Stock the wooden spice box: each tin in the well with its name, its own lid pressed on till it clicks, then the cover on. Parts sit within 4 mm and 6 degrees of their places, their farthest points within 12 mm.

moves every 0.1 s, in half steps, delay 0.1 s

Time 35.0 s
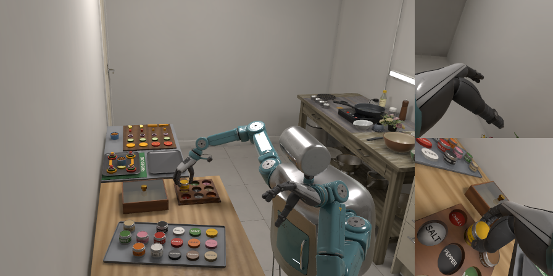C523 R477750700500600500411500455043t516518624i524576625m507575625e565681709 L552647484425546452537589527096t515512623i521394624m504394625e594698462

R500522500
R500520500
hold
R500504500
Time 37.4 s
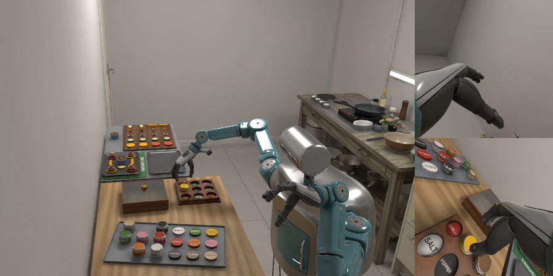C523 R476735694500600500411500454060t515509624i524584626m507584625e567676708 L552647484425546452537589527096t515512623i521394624m504394625e594698462

R482480395500492500500
R481490393499492499500
R481494393497492500500
R482498392499492501500e448508488
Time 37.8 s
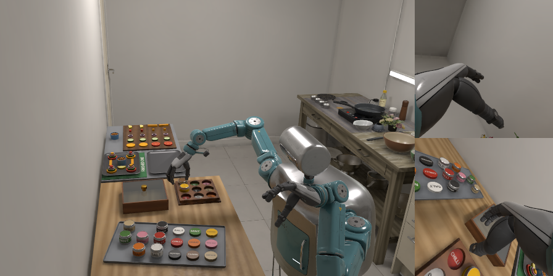C523 R472730672500600501414501449060t515509624i524584626m507584625e560673707 L552648484425546452537589527096t515512623i521394624m504394625e594698462

R482500392500492500500
R482500392500492500500
R482500395499492501500
R484502399499492501500
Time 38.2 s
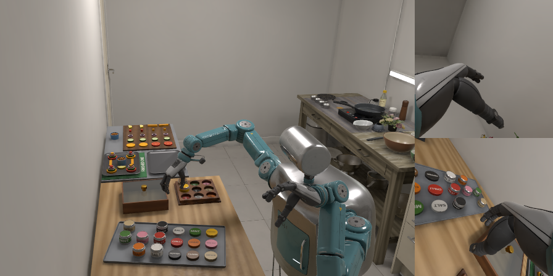C523 R468729649500600501417501444060t515509624i524584626m507584625e547679704 L552648484425546452537589527096t515512623i521394624m504394625e594698462

R483502403497494500500e408654452
R480502400497494500500e406648425
R478502393500492500500
R482508389501490501500
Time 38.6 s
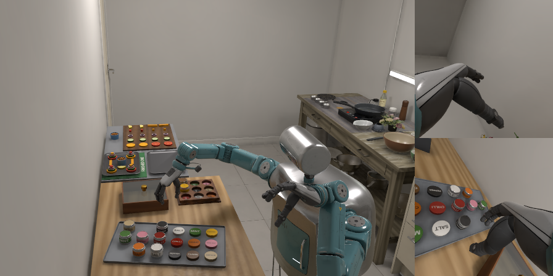C523 R465730629500600499420500440060t515509624i524584626m507584625e529706694 L552647484425546452537589527096t515512623i521394624m504394625e594698462

R483514393501492501500
R485528400500492500500
R486540411500494500500
R490550434499496501500
